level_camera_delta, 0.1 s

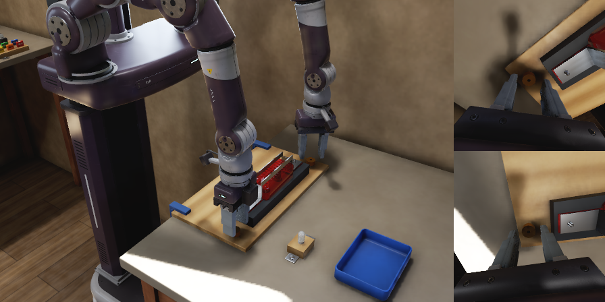R 0 675 789, -2 100 2, 56 0 83, 40. L 209 671 1068, -3 100 1, -100 -2 -8, 43. Base. Camera 723, -1 53 85, 100 3 0

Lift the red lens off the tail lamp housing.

R499478499504545501497 L488473488497512505510 B500500500
